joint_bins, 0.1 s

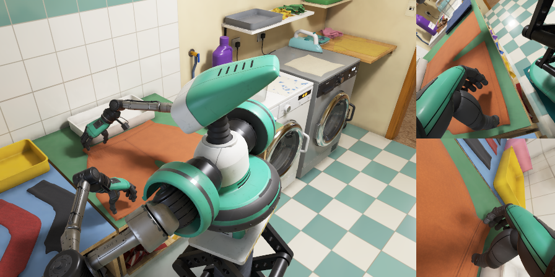R joints 85 17 -79 33 105 -50 -72, 735 -138 905, 33 -10 -94, 34 94 2, 65, tips 15 7 125, 21 87 125, 4 87 125, -12 87 122, -27 89 109. L joints 56 57 -59 120 96 -68 -47, 373 93 906, 3 -2 -100, 15 99 -2, 65, tips 14 -7 124, 21 -86 125, 4 -87 125, -13 -87 122, -28 -89 109. Torso joints 256. Base. Camera -334 727 1791, 41 -72 -55, -87 -49 0

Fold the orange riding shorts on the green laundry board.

127 125 131 121 131 126 121 172 128 128 128 128 128 128 128 128 128 128 128 128 128 128 128 127 128 127 128 127 129 127 173 128 128 128 128 128 128 128 128 128 128 128 128 128 128 128 128 128 128 128
